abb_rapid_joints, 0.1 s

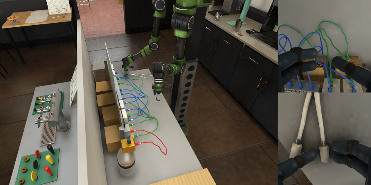R joints 16 -1 63 -45 -66 -69, 389 -381 10, 7 -2 -100, 26 97 0, 23, tips 0 -20 130, 12 19 130, -12 20 130. L joints 38 -11 135 -18 -99 -146, 310 417 351, 0 -18 -98, 20 96 -18, 23, tips 0 20 130, 12 -19 130, -12 -19 131. Torso joints 816. Base. Camera 658 1299 1229, -18 -73 -66, -97 26 -2
T_ROB_R: MoveAbsJ [15.8,-0.5,63.4,-44.6,-65.7,-69.2], vmax, fine, tool0;
T_ROB_R: g_MoveTo 22.7;
T_ROB_R: Set_thumb [0.0,-20.4,129.5];
T_ROB_R: Set_index [11.5,19.2,130.3];
T_ROB_R: Set_middle [-11.5,19.7,130.1];
T_ROB_L: MoveAbsJ [38.0,-10.6,134.7,-17.7,-99.1,-145.6], vmax, fine, tool0;
T_ROB_L: g_MoveTo 22.5;
T_ROB_L: Set_thumb [0.0,20.4,129.7];
T_ROB_L: Set_index [11.5,-19.2,130.4];
T_ROB_L: Set_middle [-11.5,-19.2,130.5];
Set_torso [816.1];
Set_base [0.0,0.0,0.0];

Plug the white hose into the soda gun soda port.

T_ROB_R: MoveAbsJ [15.8,0.6,59.9,-45.5,-64.0,-67.2], vmax, fine, tool0;
T_ROB_R: Set_thumb [0.0,-21.0,129.5];
T_ROB_R: Set_index [11.5,19.5,130.4];
T_ROB_R: Set_middle [-11.5,19.3,130.3];
T_ROB_L: MoveAbsJ [38.1,-10.6,134.8,-17.7,-99.1,-145.6], vmax, fine, tool0;
T_ROB_L: g_MoveTo 22.4;
T_ROB_L: Set_thumb [0.0,20.6,129.6];
T_ROB_L: Set_index [11.5,-19.5,130.4];
T_ROB_L: Set_middle [-11.5,-19.0,130.4];
Set_base [0.0,0.1,0.0];
